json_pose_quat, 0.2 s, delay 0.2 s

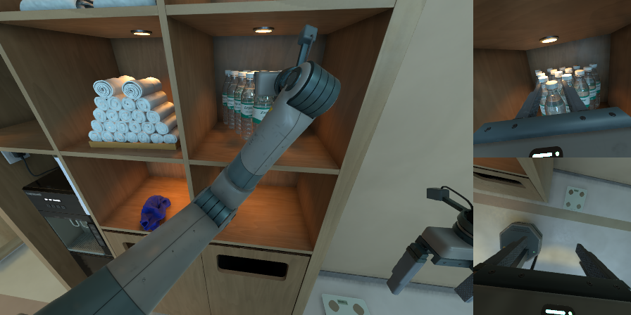R 383 -384 1073, 0 0 -100, 0 -100 0, 128. L 721 -25 1460, 97 23 -1, 23 -97 0, 53. Base. Head 6 29. Camera 146 6 1508, 87 9 -48, 10 -99 0
{"right": {"position": [0.383, -0.384, 1.073], "rotation": [0.001, 1.000, -0.001, -0.001], "gripper": 0.128}, "left": {"position": [0.721, -0.025, 1.460], "rotation": [0.081, -0.706, -0.080, -0.699], "gripper": 0.053}, "base": [0.000, 0.000, 0.000], "head": [0.101, 0.501]}

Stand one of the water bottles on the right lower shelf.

{"right": {"position": [0.383, -0.385, 1.073]}, "left": {"position": [0.740, -0.021, 1.461], "rotation": [0.080, -0.704, -0.078, -0.701]}}
